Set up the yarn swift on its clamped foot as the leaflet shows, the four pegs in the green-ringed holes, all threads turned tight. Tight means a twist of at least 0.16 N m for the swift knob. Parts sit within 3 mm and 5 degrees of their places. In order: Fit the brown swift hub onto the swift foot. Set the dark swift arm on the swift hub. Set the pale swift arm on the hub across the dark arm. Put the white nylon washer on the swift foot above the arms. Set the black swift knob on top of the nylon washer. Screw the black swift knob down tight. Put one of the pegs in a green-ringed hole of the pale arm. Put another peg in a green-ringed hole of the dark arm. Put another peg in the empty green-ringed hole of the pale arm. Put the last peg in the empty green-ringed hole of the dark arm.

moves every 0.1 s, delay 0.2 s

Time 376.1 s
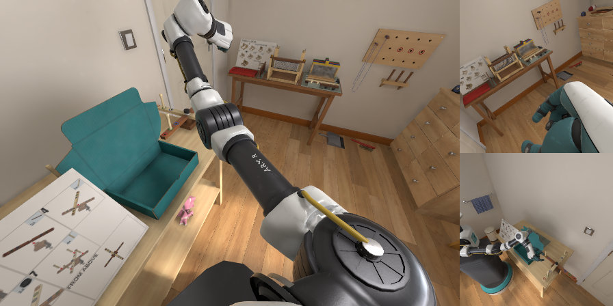C545 R486538439475557579595501530015t515526624i515569625m506543574r490540566l479539560e492559331 E460542

B473554486
B472556485
B471557484
B470558484
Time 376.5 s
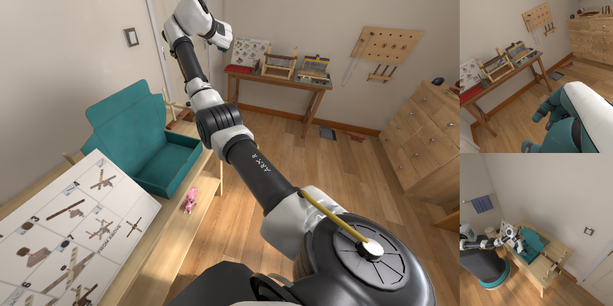C545 R486538440475556579595500530015t515526624i515569625m506543574r490540566l479539560e492559332 E460542

B470559484
B470559484
B470558485
B470558485
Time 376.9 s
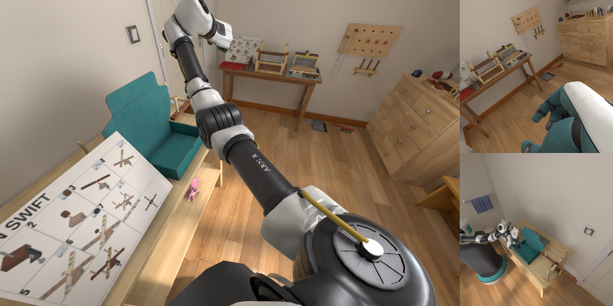C545 R486538440475556579595500530015t515526624i515569625m506543574r490540566l479539560e492559333 E460542

B472556485
B473554485
B473552486
B475550487
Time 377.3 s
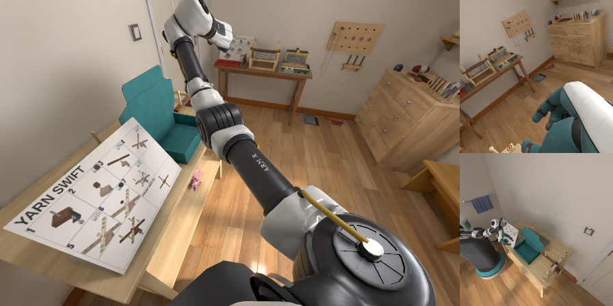C545 R486538440475556579595500530015t515526624i515569625m506543574r490540566l479539560e492559333 E460542

B477546487
B477544488
B479540489
B482535490
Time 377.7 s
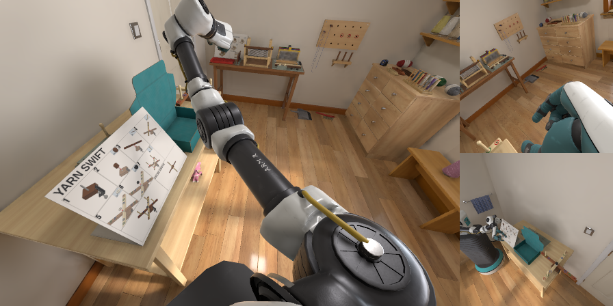C545 R486538440475556579595500530015t515526624i515569625m506543574r490540566l479539560e493559335 E460542

B484531492
B486527493
B489522494
B491517495
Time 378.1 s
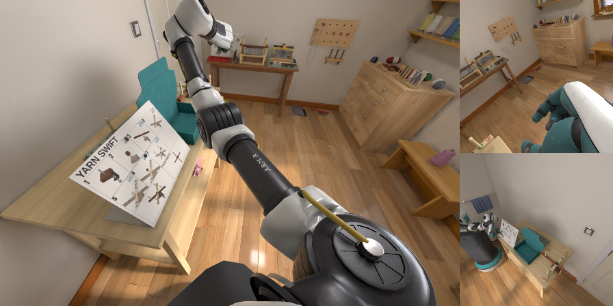C545 R486538440475556579595500530015t515526624i515569625m506543574r490540566l479539560e493559333 E460542

B494512497
B497507498
hold
B503503500
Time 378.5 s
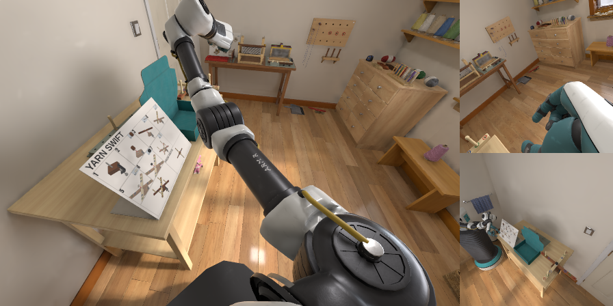C545 R486538440475556579595500530015t515526624i515569625m506543574r490540566l479539560e493559333 E460542

B508508501
B514513500
B519518500
B523522500
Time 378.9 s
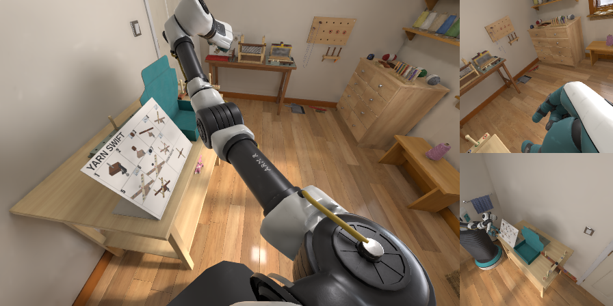C545 R485538440475556579595501530015t515526624i515569625m506543574r490540566l479539560e490559332 E460542

B527527500
B532531500
B535534500
B539537500
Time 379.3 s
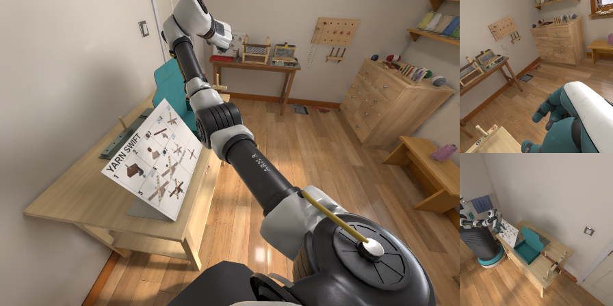C545 R485538440475556579595500530015t515526624i515569625m506543574r490540566l479539560e492559332 E460542

B541539500
B543542500
B545544500
B546545500
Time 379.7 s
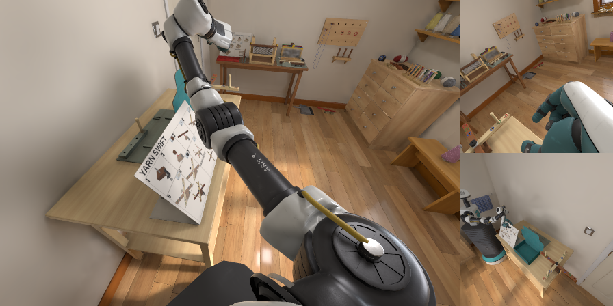C545 R486538440475556579595501530015t515526624i515569625m506543574r490540566l479539560e495559332 E460542

B548546500
B548546500
B547545500
B547545500
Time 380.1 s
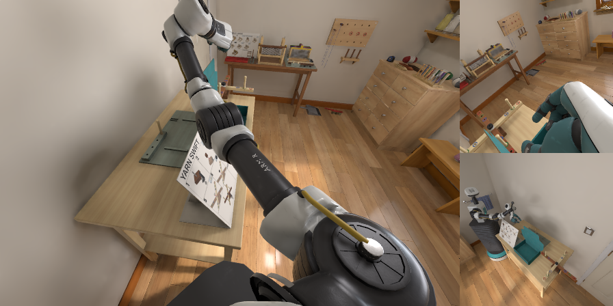C545 R486538440475556579595500530015t515526624i515569625m506543574r490540566l479539560e493559332 E460542

B545543500
B543542500
B540540500
B537536500
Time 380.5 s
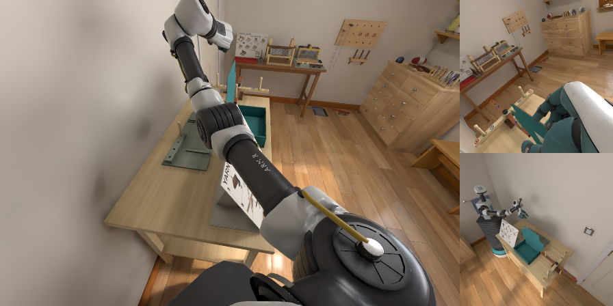C545 R486538440475556579595500530015t515526624i515569625m506543574r490540566l479539560e493559332 E460542

B535533500
B531530500
B527526500
B522521500
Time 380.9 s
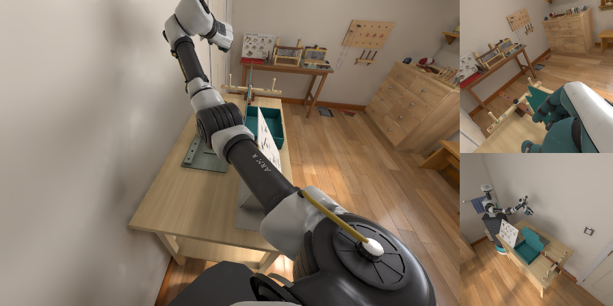C545 R487538440475556579595500530015t515526624i515569625m506543574r490540566l479539560e493559332 E460542

B517517500
B512512500
B508507500
hold
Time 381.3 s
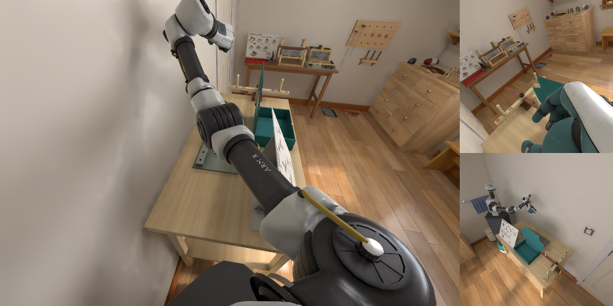C545 R487538440475556579595500530015t515526624i515569625m506543574r490540566l479539560e494559332 E460542

hold
hold
hold
hold
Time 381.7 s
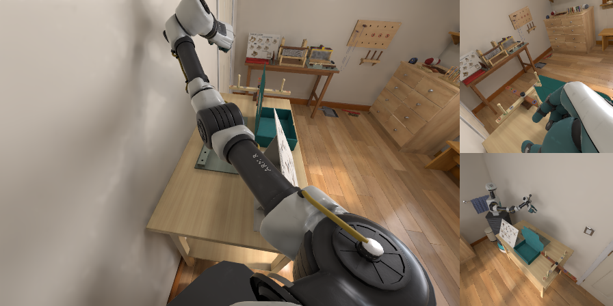C545 R487538440475556579595501530015t515526624i515569625m506543574r490540566l479539560e493559332 E460542

hold
hold
hold
R500500497
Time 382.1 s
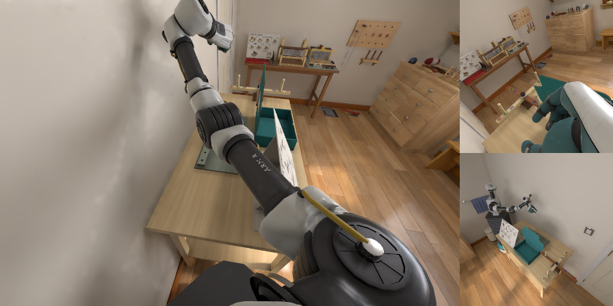C545 R486538440475556579595500530015t515526624i515569625m506543574r490540566l479539560e493559332 E460542

R497513493
R494528488500499500500
R492542484500498500500
R492549483500498500500
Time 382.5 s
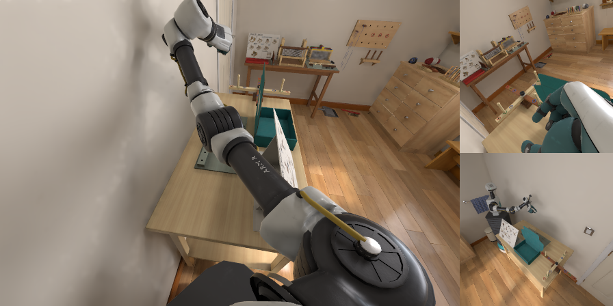C545 R485544438475556579595500530015t515526624i515569625m506543574r490540566l479539560e492566332 E460542

R493553483500498500500
R495554483500498500500
R497554484500497500500
R498554485500497500500
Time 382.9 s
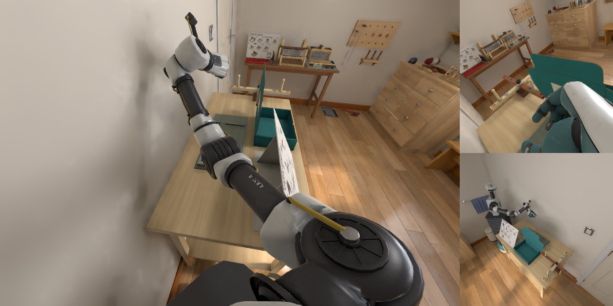C545 R482565432472556578594501533015t515526624i515569625m506543574r490540566l479539560e495587326 E460542

R498554485500496500500
R499554486500496500500
R500555486500495500500
R502555486500495500500
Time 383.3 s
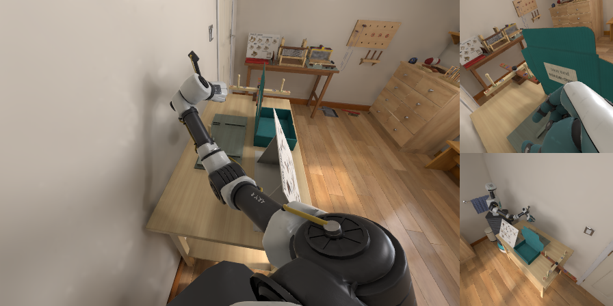C545 R481588426468556576593500538015t515526624i515569625m506543574r490540566l479539560e501604318 E460542

R503554486499493500500
R504554487499492500500
R506554487500490500500
R507553486500489500500
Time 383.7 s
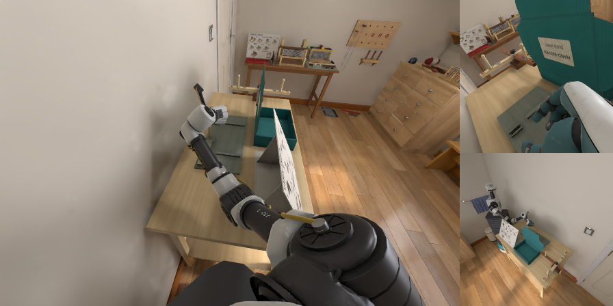C545 R482611421462557573589501546015t515526624i515569625m506543574r490540566l479539560e510617309 E460542

R507546487500488499500
R506537489500489500500
R504521493500493500500
R501507496
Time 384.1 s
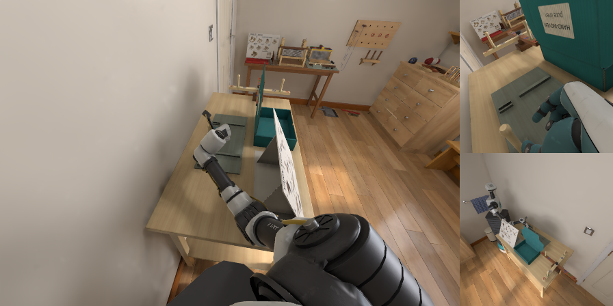C545 R484630417451557566580500559016t515526624i515569625m506543574r490540566l479539560e522625301 E460542

hold
hold
hold
hold
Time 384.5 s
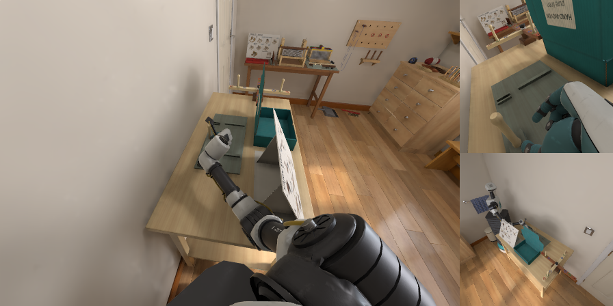C545 R484633416450557564579501561016t515526624i515569625m506543574r490540566l479539560e523625299 E460542

hold
R500498500
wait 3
R495504506
R489509513
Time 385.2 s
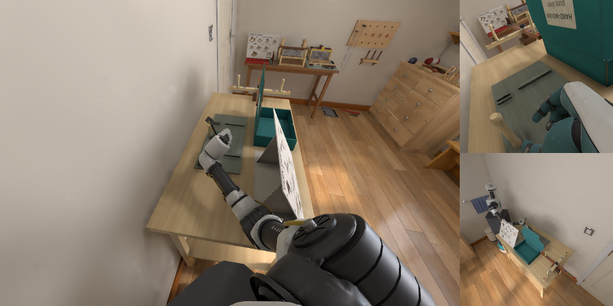C545 R484633416450557564579501561016t515526624i515569625m506543574r490540566l479539560e523625300 E460542

R484513519
R483512520
R486507517
R490502511501500500500
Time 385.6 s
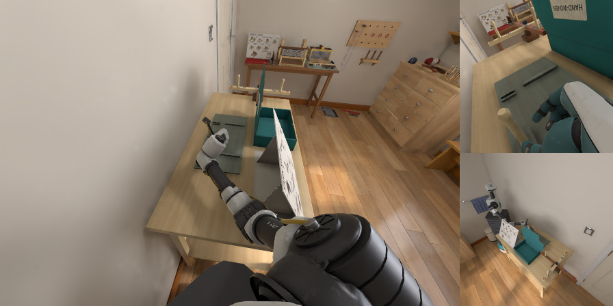C545 R479638423450558564579501561016t515526624i515569625m506543574r490540566l479539560e516621304 E460542

R495499505
hold
hold
R500498498t500505500i500496500
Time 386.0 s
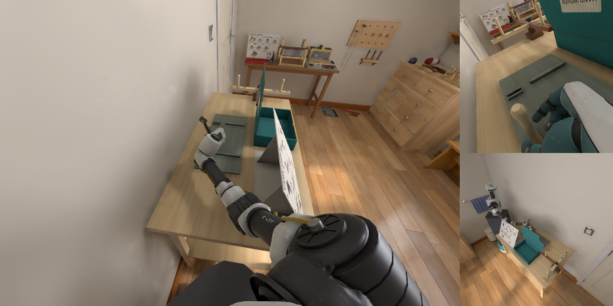C545 R476639427450557565579500561016t515526624i515569625m506543574r490540566l479539560e513619307 E460542

Rt500511500i500490500
Ri500490500
Rt500502500i500498500r500500499
Rt501506498i501494498m500500499r500500498l500500498
Rt501512496i502489496m500500497r500500497
